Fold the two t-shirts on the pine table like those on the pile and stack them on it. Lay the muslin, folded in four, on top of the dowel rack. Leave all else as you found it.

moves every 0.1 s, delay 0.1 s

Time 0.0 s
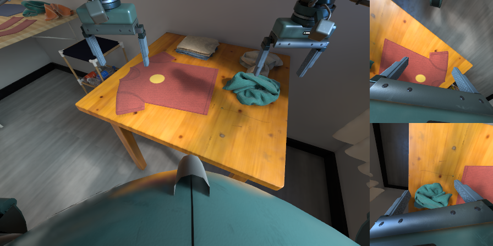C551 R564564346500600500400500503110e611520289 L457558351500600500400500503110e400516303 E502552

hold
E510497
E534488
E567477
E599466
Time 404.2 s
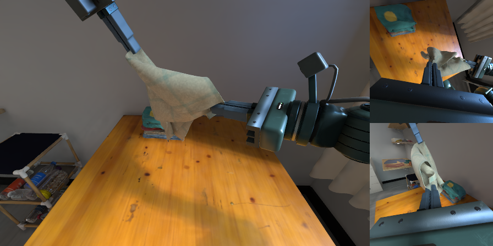C532 R514534325421514560555472578001e626522263 L472511342543586527578479441002e400499284 E500532

R513476505504503488500e492463475 L498513499509511489500
R512476505504503489500e490463475 L498513498509510490500
R510479504503502491500e490471479 L499511499507508492500
R508484504502502493500e493483486 L500508500505506493500
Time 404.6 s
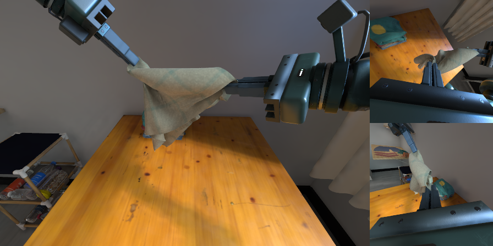C532 R520524327427523564552459575001e623508252 L471516342560574530564477427002e389510282 E500532

R506487503501502494500e500499498 L500508500504506494500
R505488502501501495500e509521513 L499507499504506495500
R504491502501501496500e512532522 L499508499505506494500
R504495502501501498500e507523515 L500510500506507493500
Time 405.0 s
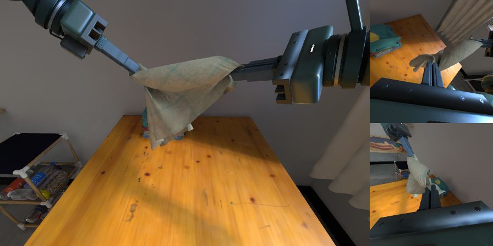C532 R523518328430528566550453573001e623507251 L471519341569567529556477420002e384516280 E500532

Re502508505 L499509500506507493500
L499505499
hold
hold
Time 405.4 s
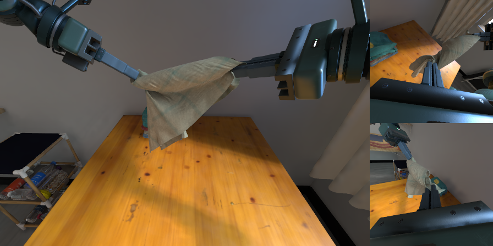C532 R523517329431529567550452572001e625513255 L471523341576559528548479415002e381522279 E500532

hold
L500500500500500500532
L500500500
hold
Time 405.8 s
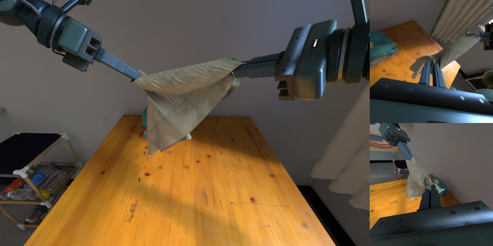C532 R523518329431529567550452572001e625513255 L471523341575559528548479415013e381522279 E500532

hold
hold
hold
hold
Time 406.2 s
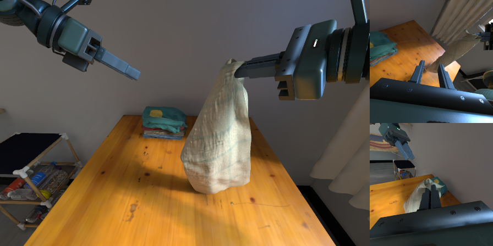C532 R523518329431529567550452572001e625513255 L471523341575560528548479415034e381522279 E500532

hold
L496508500504504495500
L491516500509507491500
L488520500511508489500
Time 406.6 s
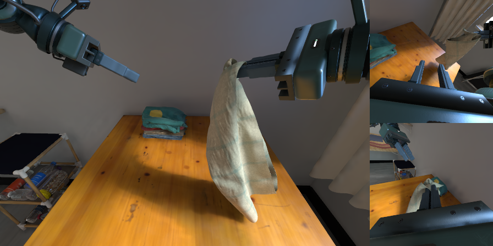C532 R523518329431529567550452572001e625513255 L469525341579555527544480412034e379524278 E500532

L489519500511508489500
L489519500510508489500
L488519500510508489500
L488519500511508488500
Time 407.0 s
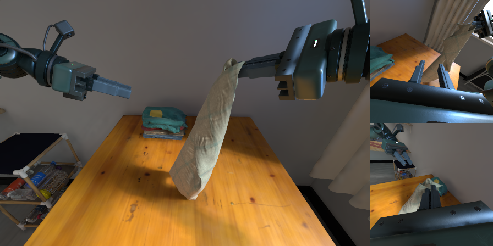C532 R523518329431529567550452572001e625513255 L464534341589537525531489406034e373536271 E500532

L489518500511508488500
L489518500511508489500
L490517500510508490500
L493511500506505494500
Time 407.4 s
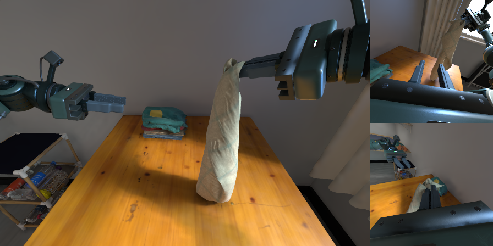C532 R523518329431529567550452572001e625513255 L459542341597518519519500402034e371546266 E500532

hold
L500500500501500500500
hold
hold
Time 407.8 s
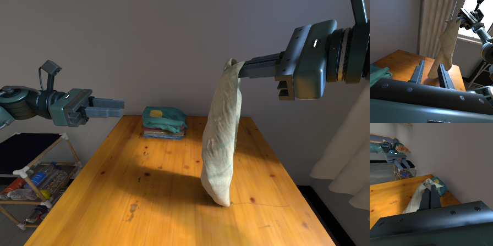C532 R523518329431529567550452572001e625513255 L458544341598514517517503401034e371549266 E500532

hold
hold
hold
hold
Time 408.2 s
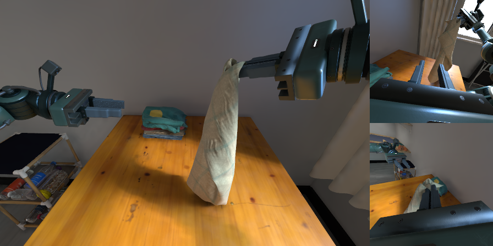C532 R523518329431529567550452572001e625513255 L458544341598514517517503401034e371549266 E500532

hold
hold
hold
hold
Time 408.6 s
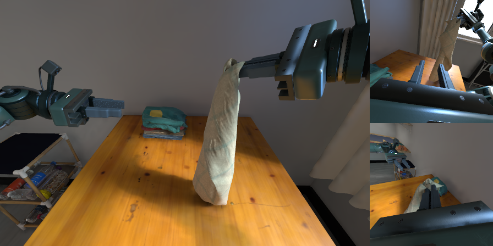C532 R523518329431529567550452572001e625513255 L458544341598514517517503401034e371549266 E500532

hold
hold
hold
hold
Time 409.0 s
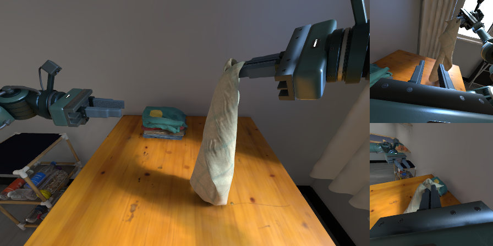C532 R523518329431529567550452572001e625513255 L458544341598514517517503401034e371549266 E500532

hold
hold
hold
hold
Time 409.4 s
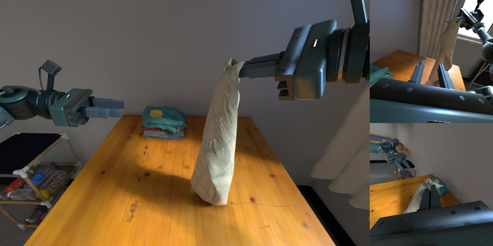C532 R523518329431529567550452572001e625513255 L458544341598514517517503401034e371549266 E500532

hold
hold
hold
hold
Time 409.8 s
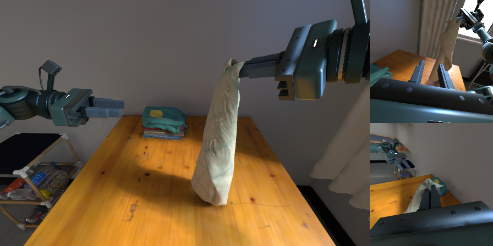C532 R523518329431529567550452572001e625513255 L458544341598514517517503401034e371549266 E500532

hold
hold
hold
R500499500499499507500e504511502
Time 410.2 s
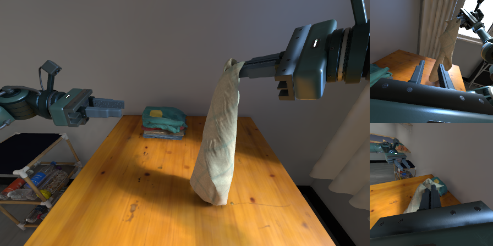C532 R523518329431529567550452572001e625513255 L458544341598514517517503401034e371549266 E500532

R500499500498497513500
R501499501497496516500
R500498501497496516500
R500499501497496516500
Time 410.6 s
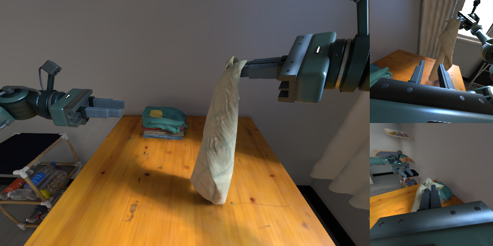C532 R523517329424517563555464576001e627519255 L458544341598514517517503401034e371549266 E500532

R500499501497496516500
R500498501497497517500
R500498501497497517500
R500499501497495515500
